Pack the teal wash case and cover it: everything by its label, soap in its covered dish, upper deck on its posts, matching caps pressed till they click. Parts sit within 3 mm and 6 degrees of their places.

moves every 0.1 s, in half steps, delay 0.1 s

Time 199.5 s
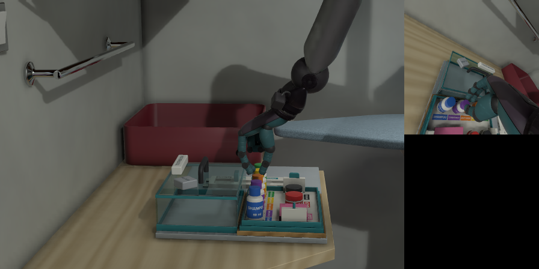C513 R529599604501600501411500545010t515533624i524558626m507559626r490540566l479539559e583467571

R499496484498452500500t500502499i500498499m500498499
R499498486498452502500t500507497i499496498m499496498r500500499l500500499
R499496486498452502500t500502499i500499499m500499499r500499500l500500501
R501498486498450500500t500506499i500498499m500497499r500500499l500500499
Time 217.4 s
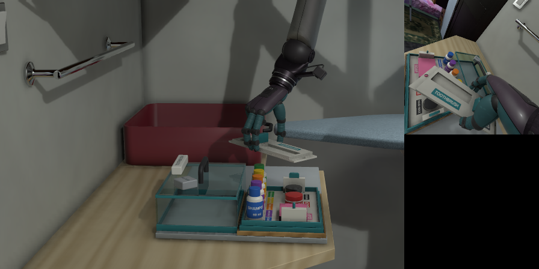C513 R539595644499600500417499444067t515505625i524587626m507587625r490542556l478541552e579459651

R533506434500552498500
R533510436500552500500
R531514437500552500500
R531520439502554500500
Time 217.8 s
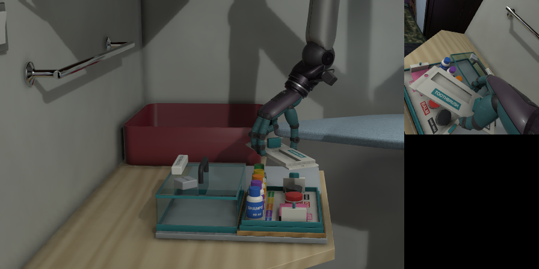C513 R544596633500600499405500470067t515505625i524587626m507587625r490542556l478541552e576457641

R531530441502552500500
R531540441502552500500
R528548451502544500500
R522550465502532500500
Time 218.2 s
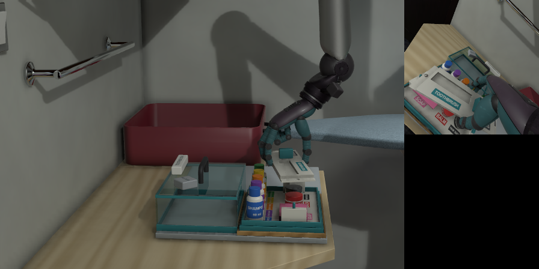C513 R549601623500600499400500498067t515505625i524587626m507587625r490542556l478541552e569462624

R515542481500520500500
R508526492t502522498i498490499r500501499l500501499
hold
hold
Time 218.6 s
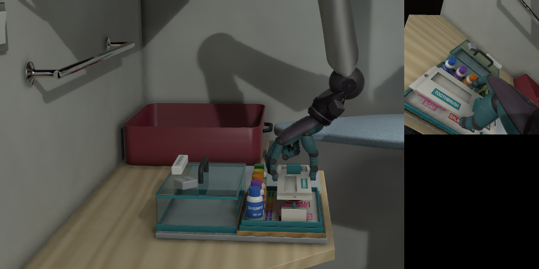C513 R551608618500600500401500513067t515505625i524587626m507587625r490542556l478541551e564470616

R504500500
Re499502488
hold
hold
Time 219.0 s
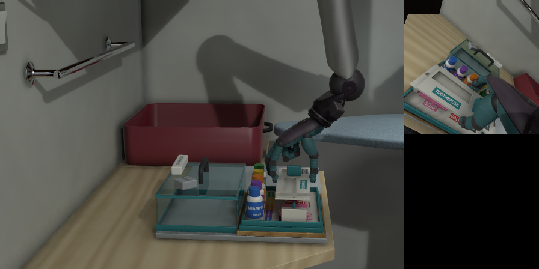C513 R551608618500600499401500513067t516505624i523587625m506587625r490543555l478542551e564470615

hold
R502500502502498500500
R502502500502496498500
R502510500502496498500t500522498i500489500
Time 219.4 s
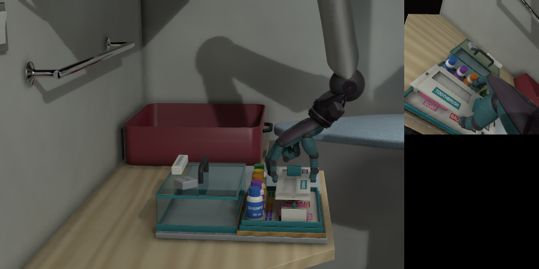C513 R551608618500600500401500513067t516505624i523587625m506587625r490543555l478542551e564471614

R502514500
R504514500
hold
hold
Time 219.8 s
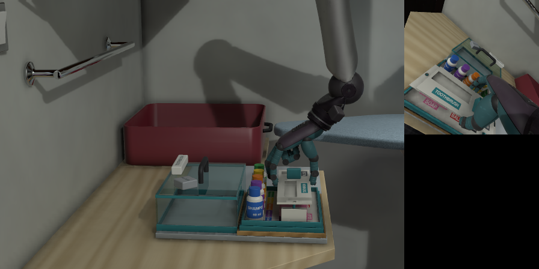C513 R551610618501600501401501511067t516505624i524587625m506587625r490543555l478542551e563472613

hold
hold
R502506502
R502512502
R502512502t499522499
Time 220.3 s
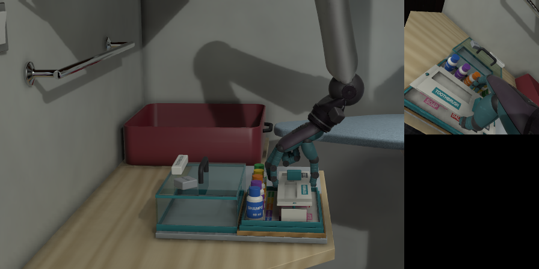C513 R551611618501600501401501512067t516505624i524587625m506587625r490543555l478542551e563473613

hold
R502502500
hold
hold
Rt500517499i500492500m500491499
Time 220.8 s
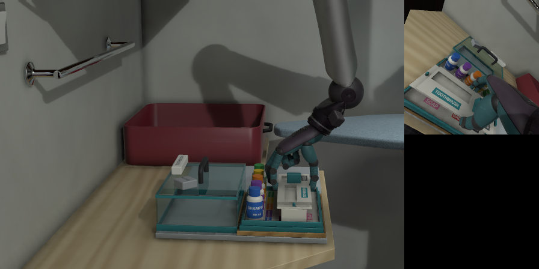C513 R551613618501600501401501512067t516505625i524587625m506587625r490543555l478542551e562475613

R502498502t500506500i500497500m500497500
R502496502t500499500i500501500m500501500
R502492502t500497500i500503500m500503500
R502478500t500495500i500505500m500505500
R500458500t499494500i500508500m500508500r500500503l500498503
R486432495500494500500t499497500i500505500m500506500r500499504l500499503
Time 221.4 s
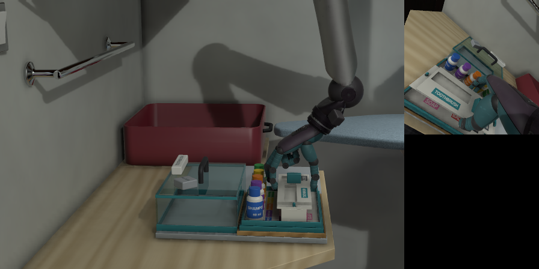C513 R551612618501600501401501512073t516502624i524590625m507590626r490543555l478542551e562474613

R466412492500488500500m500503500r500498507l501498506
R435410483500480500500t500501500r500499503l501499503
R409420476500472500500r500500502
R389438471500466502500r500500502l500500502
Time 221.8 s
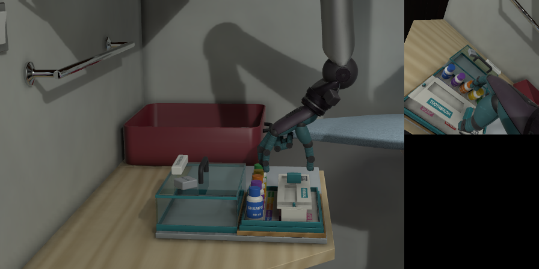C513 R546600616501600501400501506082t515498624i524595625m507595626r490541562l478540556e570460614

R376454470500464502500
R372468470500462502500r500500502
R370480466500460500500r500500502l500500502
R368490466498460500500r500500502
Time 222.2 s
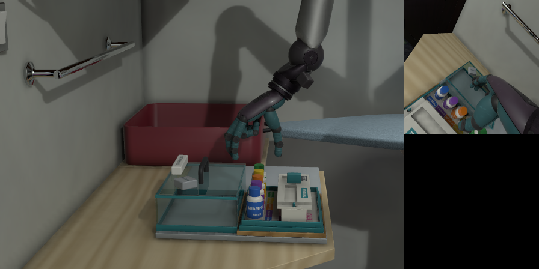C513 R527592611501600501401501487081t515499624i524595625m507595626r490541563l478540558e575454619

R368498466498460502500
R368506468498460502500r500499501l501499501
R368514468498462502500
R374524470498464502500
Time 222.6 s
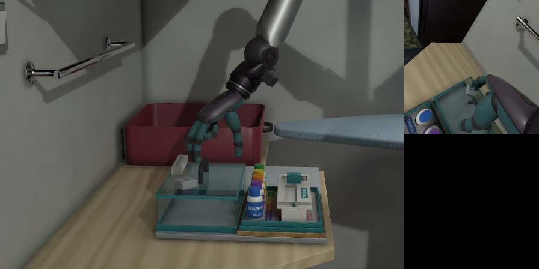C513 R506592605501600501407501464081t515499624i524595625m507595626r490541565l478540559e570462633

R385532475498468504500
R413536484498476504500
R446536490498484502500
R474526495
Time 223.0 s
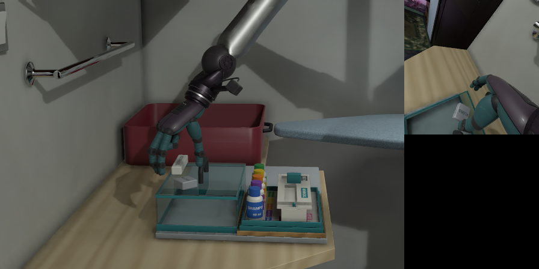C513 R486596600500600501415501447081t515499624i524595625m507595626r490540566l479539560e564483649

hold
hold
hold
hold
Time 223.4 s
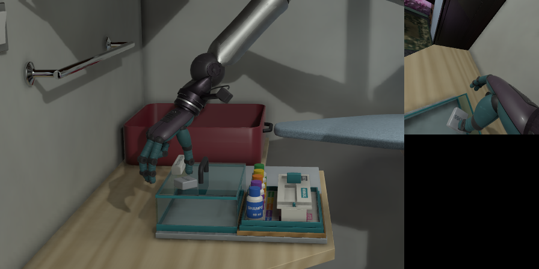C513 R483600600500600500417500444081t515499624i524595625m507595626r490540566l479539560e563491651

hold
R504500500500502502500t500512500i500488500m500489500
R504500500500504500500
Rt500511500i500488500m500488500
R502500500500502500500t500503500m500495500
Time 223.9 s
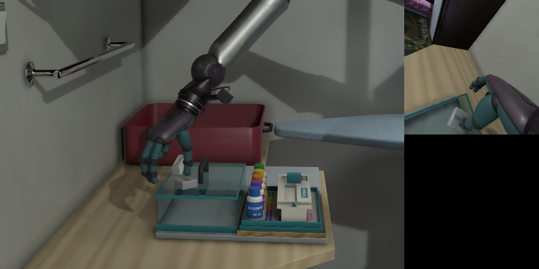C513 R482600600500600500417500445070t515504625i524589625m507590626r490540566l479539560e563490651

R502504502t500503500i500495500m500495500
R502506502t500503500i500497500m500496500
R504510502
R502510500t500501500i500499500
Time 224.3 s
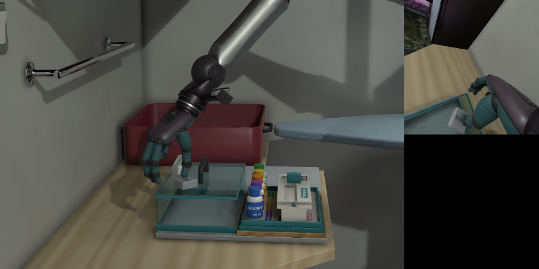C513 R482601600500600500416500446053t515512625i524579625m507580626r490540566l479539560e562491650

R494508494t500507500i500496500m500496499r500500499l500501499
R488506491t500502500i500499500m500499499r500501500
R481506485i500501500m500501500l501500500
R479506485t500502500r500500501l500500501
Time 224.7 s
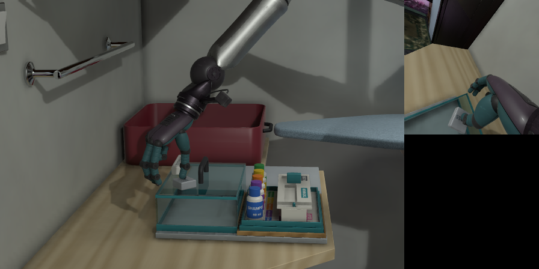C513 R481601599500600500416500446048t515514625i524576625m506577625r490540565l479539559e562492649

R485506489
hold
Rt500503500
Rt500503500
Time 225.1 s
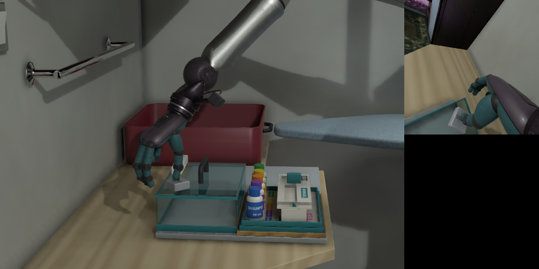C513 R478601597500600501416501446051t515513624i524579625m507579625r490540566l478539560e560494647

Rt500503500
hold
hold
hold
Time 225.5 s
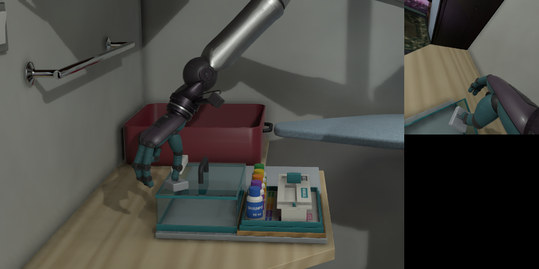C513 R478601597500600501416501446049t515515624i524579625m507579625r490540566l478539560e560494647

Rt501502500
hold
R506498502t501501500
R508484504
R519474511
R537470522
R549482530t500499500
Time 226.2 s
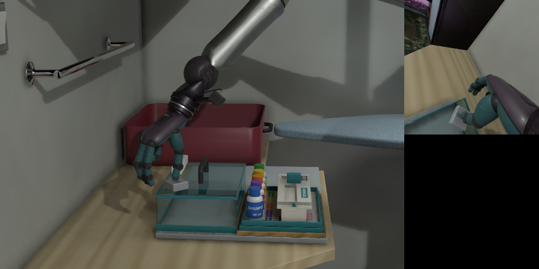C513 R479600597500600500416500446048t515516624i524579625m507579625r490540566l478539560e561492648

R547500530
R533510521
R519510513
hold
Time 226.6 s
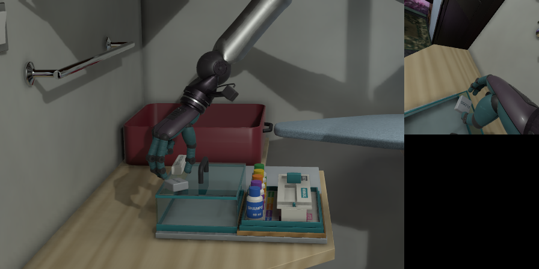C513 R486599602500600500416500446048t515516624i524579625m507579625r490540566l478539560e564487652

R506500502
hold
hold
R498508498
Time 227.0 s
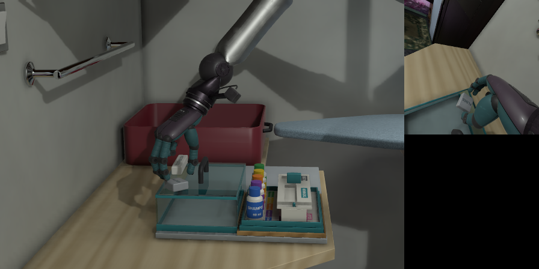C513 R487600602500600500416500446048t515516624i524579625m507579625r490540566l478539560e564487652

R496516496
R496524496
R500524498
hold
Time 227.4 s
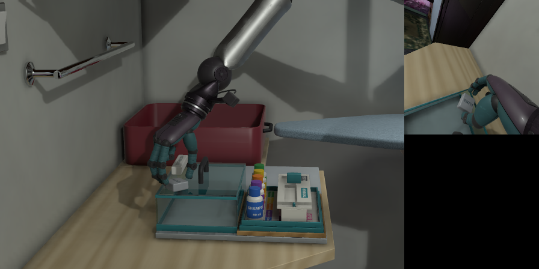C513 R486603602500600500416500446048t515516624i524579625m507579625r490540566l478539560e563489652

hold
hold
hold
R502500502t500505500i500495500m500495500
R502502502
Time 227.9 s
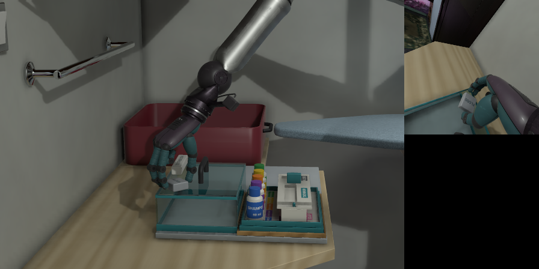C513 R486604602500600500416500446048t515516624i524579625m507579625r490540566l478539560e563491651

Ri500495500m500495500
Rt500504500i500495500m500495500
Ri500495500m500495500
Rt499500500i500495500m500494500
Rt500503499i500498499m500498499
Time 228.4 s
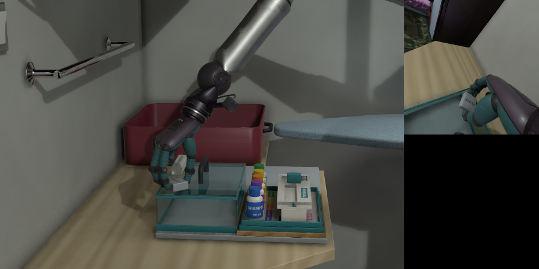C513 R486604602500600500416500446037t515520624i524572626m507572626r490540566l478539560e563491651

Rt501511498i499497499m500497498r500500498l501500498
Rt502519496i499495498m499495497r500500497
Ri499493499m499493498l501500497
Ri499491499m500492498r500500497
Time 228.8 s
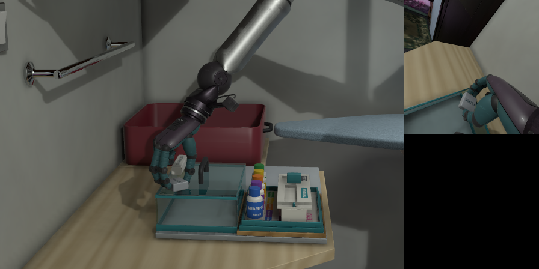C513 R486605602500600500416500446035t516522624i524571625m506571625r490540565l479539559e563491651

Rt501516497m500491498r500500497l501500497
R504488500i499491498r500500497
R506468502r500500497l500500498
R518442507498506500500r500500497l500500498
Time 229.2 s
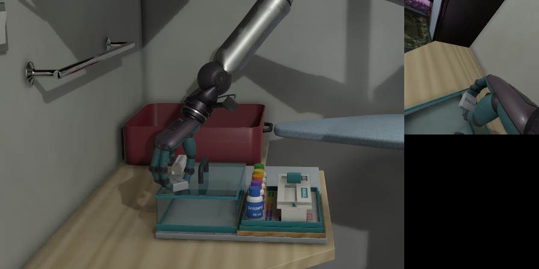C513 R486604602500600500416500446034t516522624i523571626m506571625r490540561l479539555e563491651

R537414518498512500500
R565408529496520502500t501517496r500501498l500501498
R592418540496528502500
R614444551494534502500
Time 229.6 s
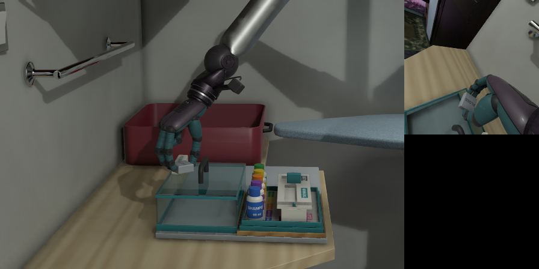C513 R490593604499600499413499450034t516521624i523570625m506571625r490540558l479540553e567478651

R627468558494538500500r499501499l500501499
R633488564494540502500
R635504564494542502500
R633516564494542504500t500517496r500501499l500501499
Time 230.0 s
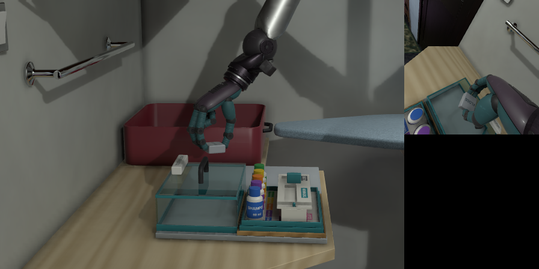C513 R509586612498600496405496468034t516521624i523570625m506571625r490541557l478541552e575459643

R631526562494540504500
R631538560496540504500
R629546560496538502500
R623558556496536502500
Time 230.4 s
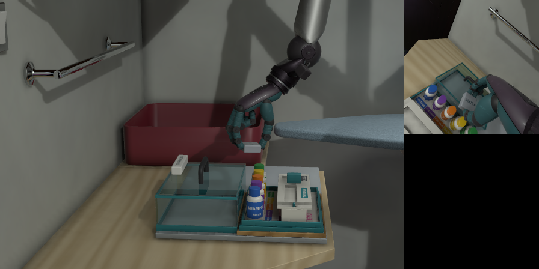C513 R530590622494600493401493491034t515522624i523570625m506571625r490542556l478542551e577455639

R610566551496534504500
R588568538498526504500
R557562525498518502500
R531546513
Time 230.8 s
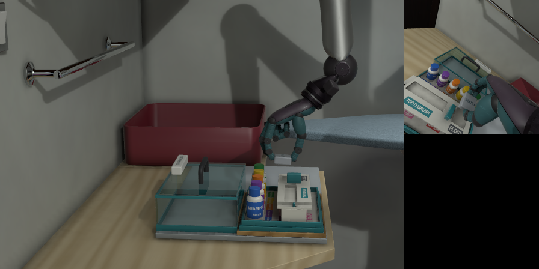C513 R548600630490599492401491510034t515522624i523570625m506571625r490542556l478542551e571465644

R514528505500504500500
R506512502
hold
hold
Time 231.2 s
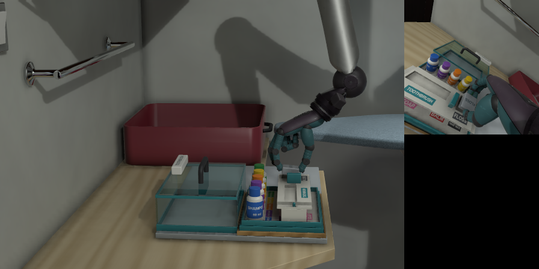C513 R551606632490599492401491514034t515522624i523570625m506571625r490542556l478542551e568473646

hold
R502506500
R502512500500502500500
R504514502
